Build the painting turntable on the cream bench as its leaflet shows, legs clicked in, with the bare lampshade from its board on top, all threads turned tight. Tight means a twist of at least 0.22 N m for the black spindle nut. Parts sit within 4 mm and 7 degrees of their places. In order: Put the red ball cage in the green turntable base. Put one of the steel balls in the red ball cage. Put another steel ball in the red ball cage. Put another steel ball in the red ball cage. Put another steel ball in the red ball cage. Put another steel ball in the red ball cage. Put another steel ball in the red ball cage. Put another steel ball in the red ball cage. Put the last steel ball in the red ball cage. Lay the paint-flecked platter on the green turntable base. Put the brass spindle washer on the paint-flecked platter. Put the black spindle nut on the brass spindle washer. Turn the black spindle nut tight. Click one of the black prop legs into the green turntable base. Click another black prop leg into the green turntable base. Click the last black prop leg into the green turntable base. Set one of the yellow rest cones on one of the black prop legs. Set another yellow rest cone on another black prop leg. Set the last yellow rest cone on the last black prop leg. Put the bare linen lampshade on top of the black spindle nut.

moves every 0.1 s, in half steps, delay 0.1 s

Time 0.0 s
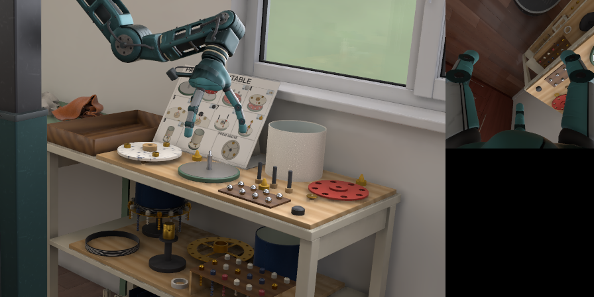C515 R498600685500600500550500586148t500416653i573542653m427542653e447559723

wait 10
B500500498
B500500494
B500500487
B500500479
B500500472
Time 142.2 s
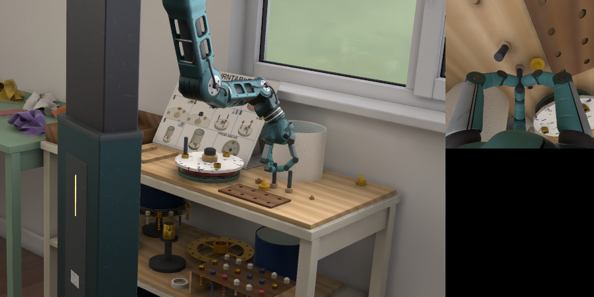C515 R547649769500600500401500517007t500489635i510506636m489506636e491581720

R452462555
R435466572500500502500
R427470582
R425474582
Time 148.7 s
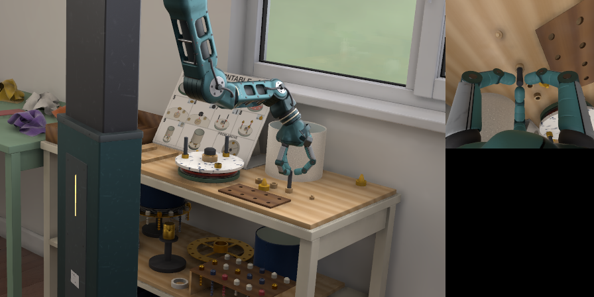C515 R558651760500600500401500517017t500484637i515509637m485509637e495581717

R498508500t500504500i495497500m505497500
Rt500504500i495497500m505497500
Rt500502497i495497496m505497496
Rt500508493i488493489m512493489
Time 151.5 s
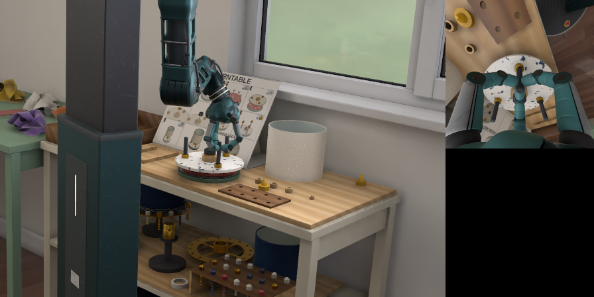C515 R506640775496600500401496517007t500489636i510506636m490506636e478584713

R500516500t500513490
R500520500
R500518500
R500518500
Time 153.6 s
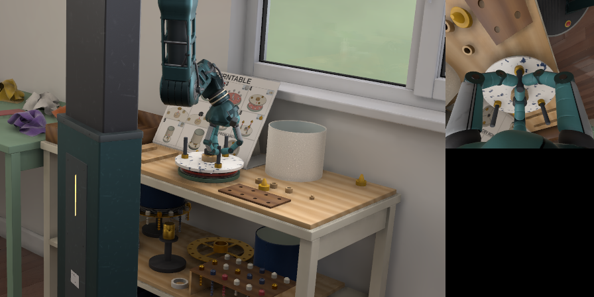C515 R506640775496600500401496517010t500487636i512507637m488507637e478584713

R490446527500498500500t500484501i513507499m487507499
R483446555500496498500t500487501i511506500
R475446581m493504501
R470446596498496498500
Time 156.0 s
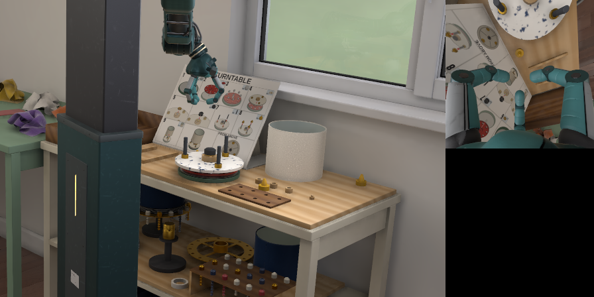C515 R489620831500600499400500508039t500472636i524514636m476514637e473562767

R500548500e500546498
R500542500e500546498
R500544500e500546498
R502544500e500546500
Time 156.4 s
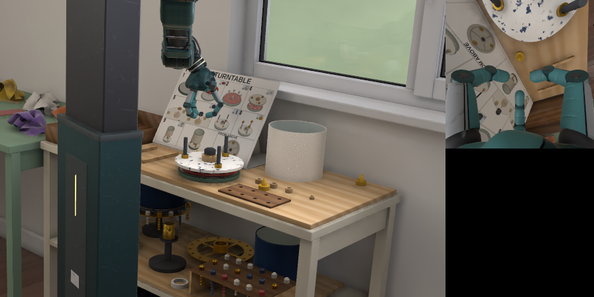C515 R489629831500600499400500508039t500472636i524514636m476514637e473569767

R502546500e500546500
R500546500e500546498
R500544500e500546498
R500544500e500546498
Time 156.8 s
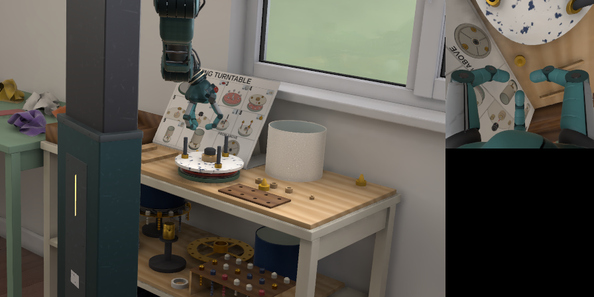C515 R489640831500600500400500508039t500472636i524514636m476514637e473581767

R500544500e500546498
R500546500e500546500
R500546500e500546500
R500542500e500546498
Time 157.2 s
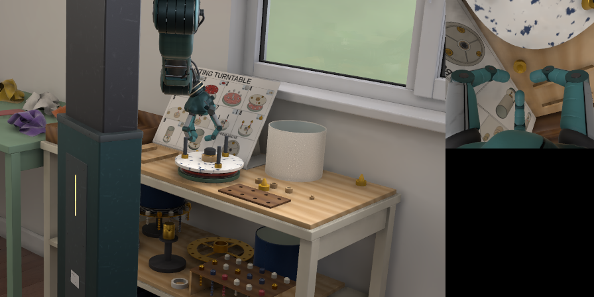C515 R489649831500600499400500508039t500472636i524514636m476514637e473590767

R500532500e500546498
R500520500e500532498
hold
hold
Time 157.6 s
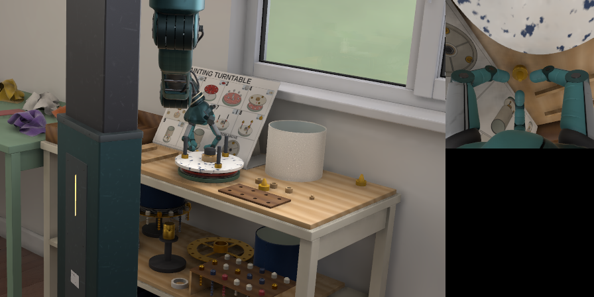C515 R489655831500600500400500508039t500472636i524514636m476514637e473597767

hold
hold
R500504500
R500516500
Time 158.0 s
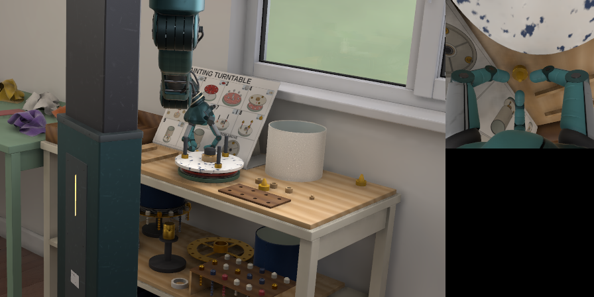C515 R489655831500600500400500508039t500472636i524514636m476514637e473597767

R500528500502500500500t500504500i498499500m503498499
R500534500t500506500i496498500m505497499
R500534498
R500520500t500504500i496498500m504498500
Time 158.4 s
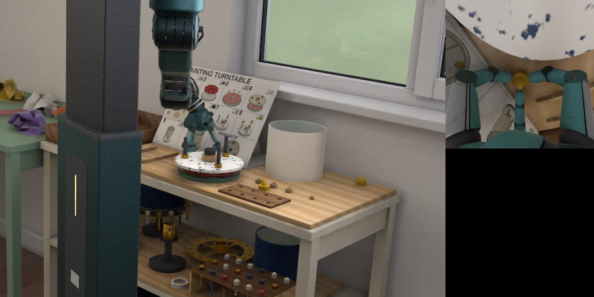C515 R489661831500600500400500508032t500477636i522512636m479512636e473597766

R500508500i496498500m501499500
Rt500500499i497498499m503498499
Rt500506495i489494493m511494493
Rt500512492i483490487m518490487
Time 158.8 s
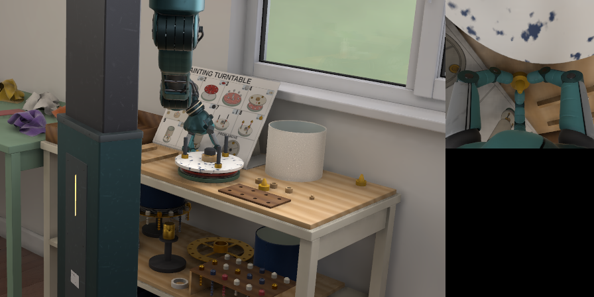C515 R489662831500600500400500508027t500478635i519511636m482511636e473597767

R500500500t500510494i486492490m515492490
R500482500500494500500
R502460496500486500500t500508495i487492491m513492491
R507436480500478500500
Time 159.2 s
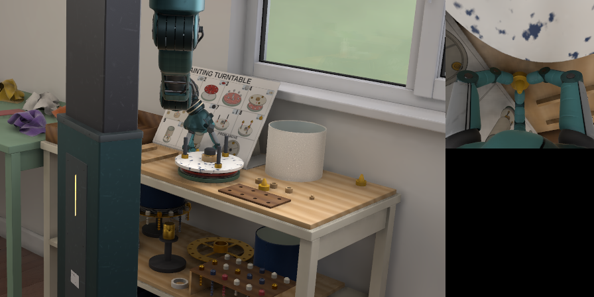C515 R489660831500600500400500505026t500479635i519511636m482511635e473597766

R512420463500472500500t500510494i485491489m515491489
R518416443500468500500t500511493i483490487m517490487
R523420427498466498500t500513491i481489485m519489485
R527430414498466498500t500513492
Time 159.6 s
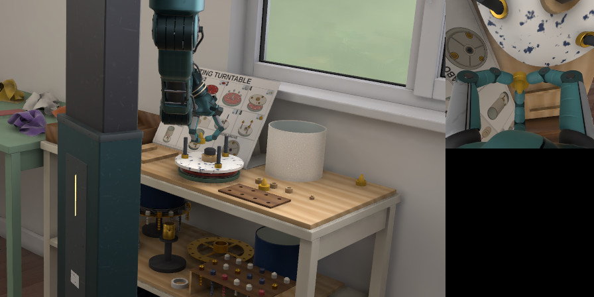C515 R492642820500600501402500482026t500479635i519511636m482510635e475609755

R530438408498466500500
R530450404498464500500
R532460402498462500500
R532476400498460500500
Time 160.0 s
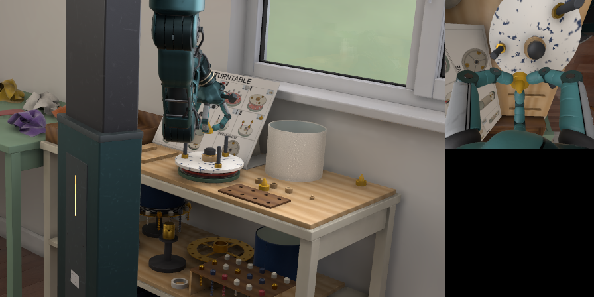C515 R497632803501600501408501461026t500479635i519511636m482510635e478616746

R532490400498460500500
R530502404498462500500
R530510410498464500500
R522518433498472500500
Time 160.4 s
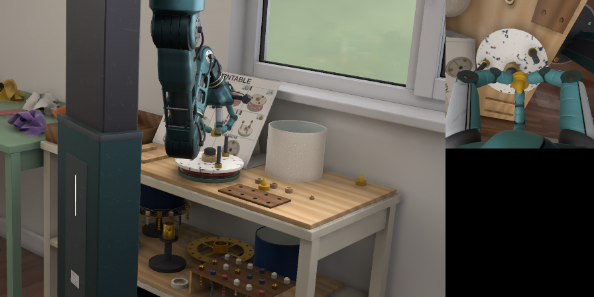C515 R504630783500600501423501437026t500479635i519511636m482510635e481623732

R512526461498484500500
R505520484498494500500t500512492i482489486m518489486
Rt500508495i487492491m513492491
R500502502i487492491m513492491
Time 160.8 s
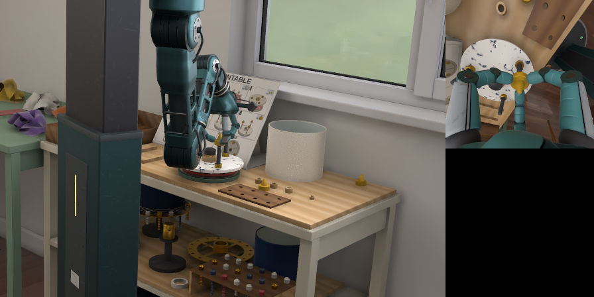C515 R506634775500600500430500429026t500479635i519511636m482510635e482627722

Ri487492491m513492491
Ri487492491m513492491
hold
R498502500502500502500
R498506502
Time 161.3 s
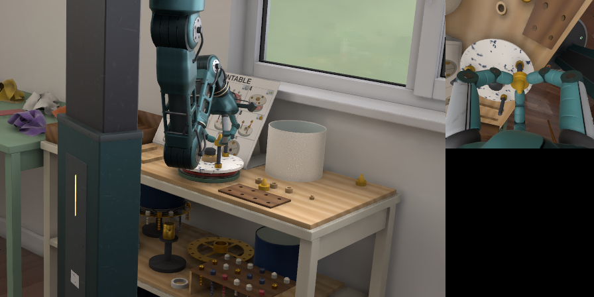C515 R506634775500600500430500429026t500479635i519511636m482510635e482627722

R500510500502500500500
R500514500
R498516498
R498516498
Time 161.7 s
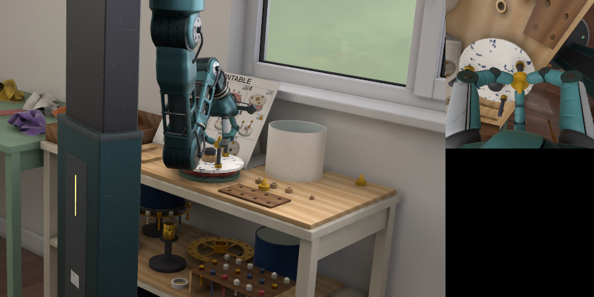C515 R506636776500600501430501429026t500479635i519511636m482510635e482628720

R498514500
hold
R500504500
Rt500509494i485490489m515490489
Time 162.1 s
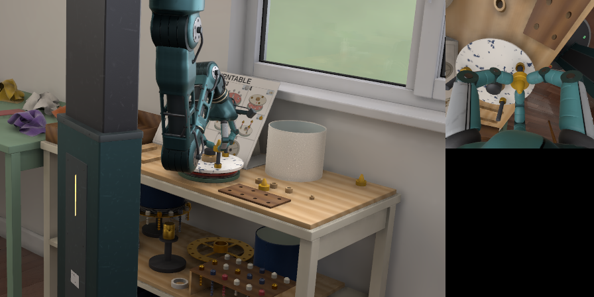C515 R506639775500600501430501429026t500479635i519511636m482510635e481628717

Rt500509495i486491490m514491490
Rt500508496i487492491m513491491
R500502500t500503499i494496497m506496497
R500500500t500499500i500500501m500500501
Ri501501500m499501500
R500498500t500498500i502501500m498501500
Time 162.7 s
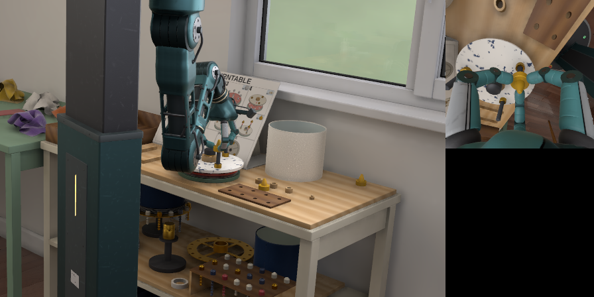C515 R506639775500600501430501429027t500478635i519511636m482511636e481628717

R500484498t500498499i502501499m498501499
R500464500t500496500i503502500m497502500
R510454503500506500500
R524458503500514500500
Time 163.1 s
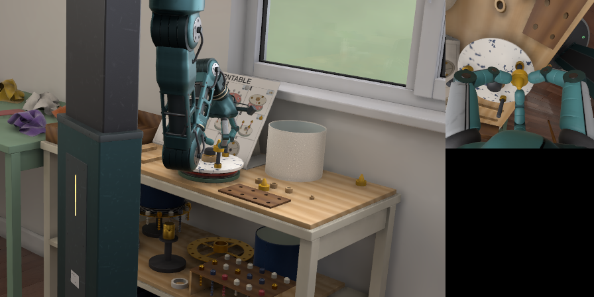C515 R506635775500600501430501429032t500476635i522512636m479512636e482628720

R544474503500524500500t500499501m498501500
R560490504498532500500t500499501
R568504502498536500500m499501501
R568512498500540500500
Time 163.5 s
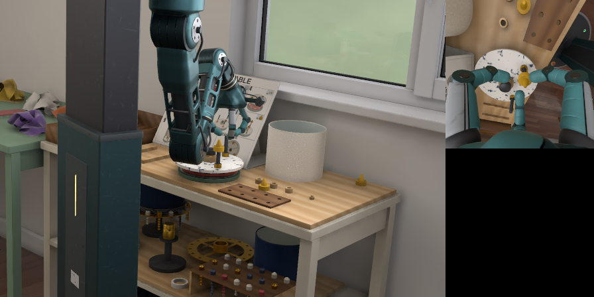C515 R515629776500600501417500444037t500473636i523513636m477513636e488624728

R565522490500540500500
R561532480500540500500
R556548467500540498500
R551562459498538498500
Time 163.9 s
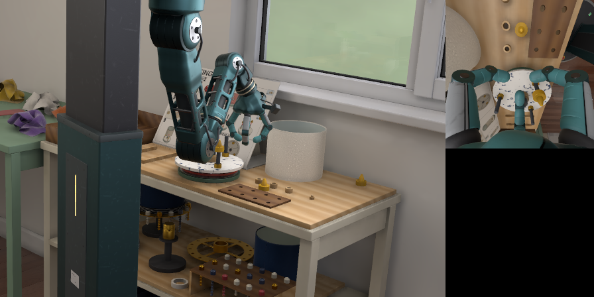C515 R529635773499600501405500470038t500473636i523513636m476514637e491625725

R549570453498538500500
R547572453500536500500
R532566466500526498500
R517556483500514498500
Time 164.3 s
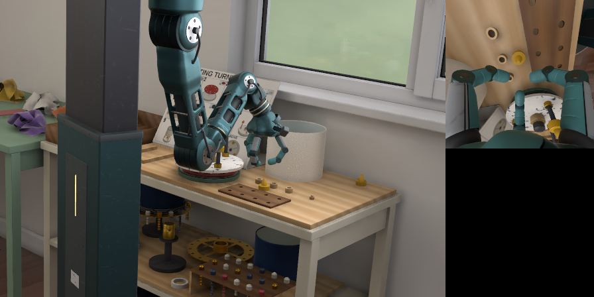C515 R539649764499600500400499496038t500473636i523513636m476514637e489627717

R504534494
hold
hold
hold
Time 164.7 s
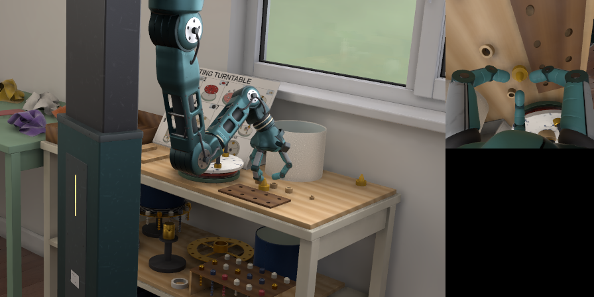C515 R540655763500600500400500499038t500473636i523513636m476514637e488628715

R500514500
R502528500t500503500i498499500m503498499
R500536500t500505500i496498500m505497499
R500534500t500505500m505497500
